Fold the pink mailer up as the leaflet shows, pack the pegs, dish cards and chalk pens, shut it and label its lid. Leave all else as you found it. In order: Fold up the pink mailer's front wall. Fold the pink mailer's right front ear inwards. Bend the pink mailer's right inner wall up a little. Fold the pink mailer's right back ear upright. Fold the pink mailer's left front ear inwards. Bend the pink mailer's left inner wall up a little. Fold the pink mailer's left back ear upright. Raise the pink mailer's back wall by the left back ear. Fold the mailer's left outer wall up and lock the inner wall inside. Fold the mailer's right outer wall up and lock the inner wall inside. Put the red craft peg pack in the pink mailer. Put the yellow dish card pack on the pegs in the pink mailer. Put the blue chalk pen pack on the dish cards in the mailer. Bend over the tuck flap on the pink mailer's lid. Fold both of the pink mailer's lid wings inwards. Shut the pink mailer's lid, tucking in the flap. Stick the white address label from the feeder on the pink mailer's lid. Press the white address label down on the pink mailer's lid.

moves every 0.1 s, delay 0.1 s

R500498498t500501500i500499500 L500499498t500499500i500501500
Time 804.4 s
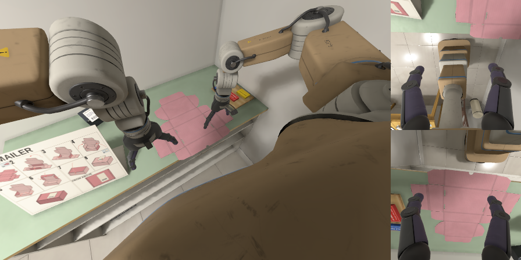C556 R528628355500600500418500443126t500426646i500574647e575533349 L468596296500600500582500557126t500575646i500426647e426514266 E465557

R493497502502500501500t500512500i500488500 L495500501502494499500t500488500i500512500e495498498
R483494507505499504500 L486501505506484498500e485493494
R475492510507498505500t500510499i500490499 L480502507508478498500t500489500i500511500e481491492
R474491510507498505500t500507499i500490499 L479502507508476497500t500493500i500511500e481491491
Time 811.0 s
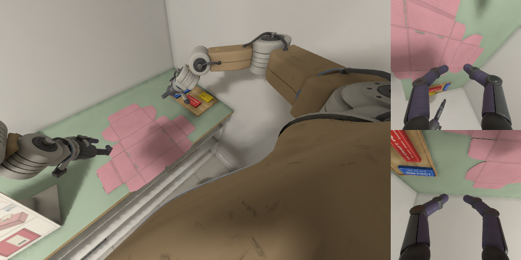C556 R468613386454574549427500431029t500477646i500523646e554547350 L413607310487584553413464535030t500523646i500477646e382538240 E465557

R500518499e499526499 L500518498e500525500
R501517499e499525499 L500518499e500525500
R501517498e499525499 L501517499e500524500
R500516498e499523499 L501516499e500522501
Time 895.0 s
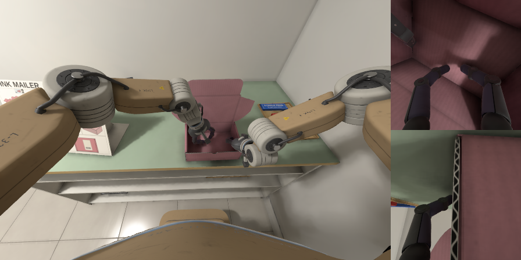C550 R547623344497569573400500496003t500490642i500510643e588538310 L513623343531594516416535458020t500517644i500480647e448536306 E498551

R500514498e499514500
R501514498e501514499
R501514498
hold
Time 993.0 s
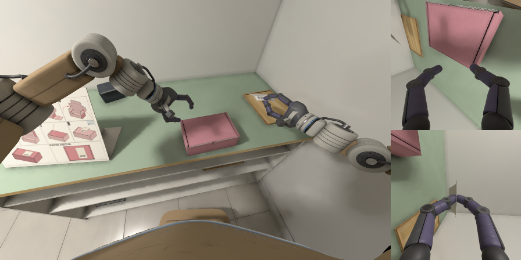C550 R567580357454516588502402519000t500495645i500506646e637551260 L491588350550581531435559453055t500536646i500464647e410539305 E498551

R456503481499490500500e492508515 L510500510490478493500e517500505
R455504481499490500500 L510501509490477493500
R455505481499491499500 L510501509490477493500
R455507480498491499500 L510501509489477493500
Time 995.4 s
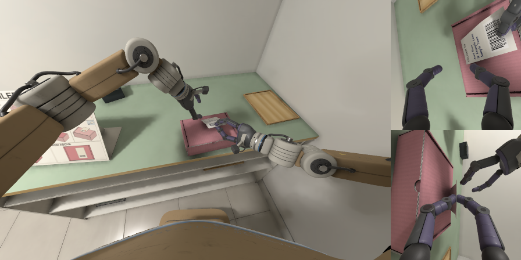C550 R522597340430532565491407535000t500495645i500506646e624563277 L506592360542582539505541409055t500536646i500464647e431541307 E498551

R499507499483500495500 L509502499
R500506499483500495500 L509502498500499500500
R500506500484499495500 L508502498
R499505500485499495500 L509503497
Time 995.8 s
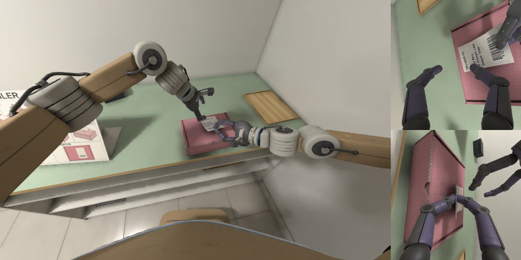C550 R523601339433551555485419557000t500495645i500506646e622555284 L510593360542582539505540409055t500536646i500464647e436541307 E498551

R499503500490500497500 L511509494
L513516491
R499499499499500499500 L510516492
L504513495
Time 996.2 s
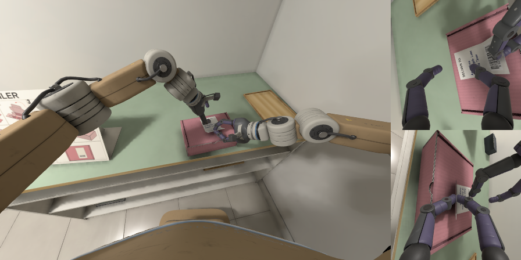C551 R523603339435559548482427566000t500495645i500506646e621553287 L516599358542582539505540409055t500536646i500464647e439545306 E498551

L500510498
L498507498
R499498498 L498506499
L498508500
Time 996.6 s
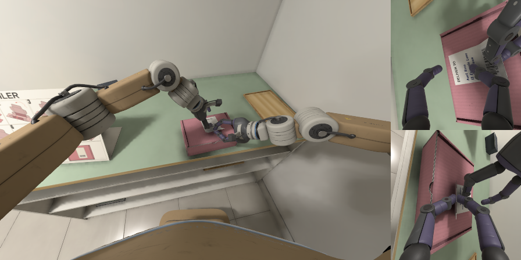C550 R523604340435559548482427566000t500495645i500506646e620553287 L517602357542582538505540409053t500534645i500464647e439547306 E498551

Lt500503501
Lt500505502
hold
Lt500506502
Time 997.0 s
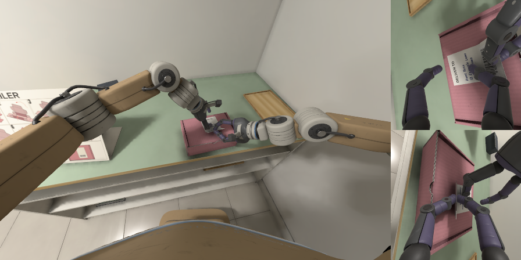C550 R523604340435559548482427566000t500495645i500506646e620553288 L517603358543582537505539408052t500533645i500464647e440547306 E498551

Lt500507502
Lt500508503
Rt500515492i500475485
R499495499t500505498i500491496 L498508501t500509503
R499494500t500499500i500501500 L498509501t500509502
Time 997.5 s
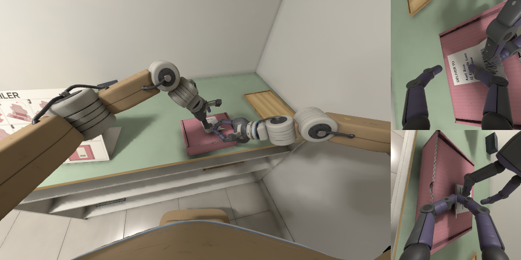C550 R523604340435560548482427566000t500495645i500506646e620553288 L517602358543582537505539408053t500534646i500464647e440547306 E498551

R498493500t500497500i500503500 Lt500510502
R498494500t500496500i500505500 Lt500511502
R499495495t500492499i500509500
R501497490t500492499 Lt500512502
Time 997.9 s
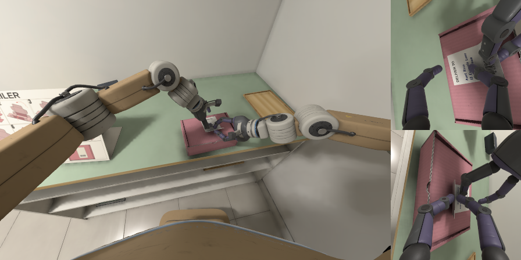C550 R523602340436559548482427566008t500486647i500511646e620552288 L517603358543582537505538408053t500533646i500464647e440547306 E498551

R501497487t500494498 Lt500513502
R502496484
R503496481t500500498
R503497479t500502498 Lt500509501
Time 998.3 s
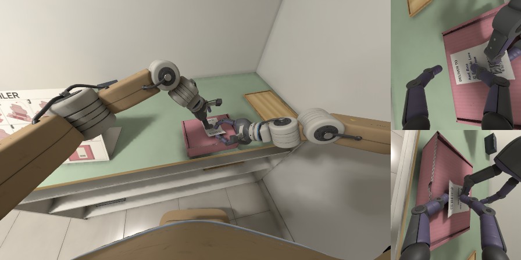C550 R524602336436559549482426565020t500479646i500516646e623552286 L517602357544582536506538408058t500539646i500464647e440547306 E498551

R502497484t500503498 L495512502
Rt500504498 Lt500504501
Rt500504499 Lt500504502
Rt500504499 Lt500503502
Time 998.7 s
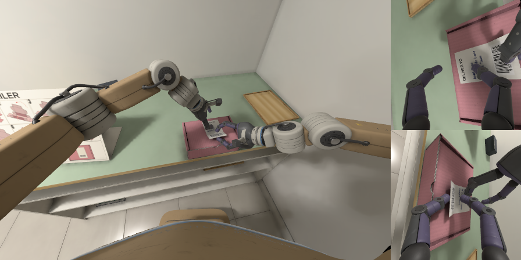C550 R525602334435559549482427566018t500481646i500516646e624553284 L517602357544583536506537407059t500540646i500464647e440547306 E498551

hold
Rt500501500 L496512504t500504502
Rt500500501 L496513505
L496514505
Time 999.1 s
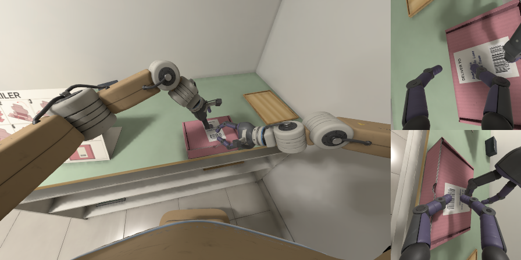C550 R525602333435559548482427566015t500484645i500516646e624552285 L517602358544583536506537407057t500538646i500464647e440547307 E498551

R499499499 L495515505t500504501
R500498498
R500497497 Lt500503502
R500496497 L495514506t500503502
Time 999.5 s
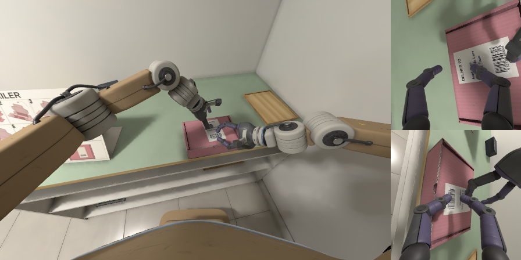C550 R525601333435559548482427566015t500484646i500516646e624552285 L517602358544583535506537407057t500537645i500464647e440547307 E498551

R500496497
R500496497 Lt500503502
R499495496
R499495496 Lt500502502
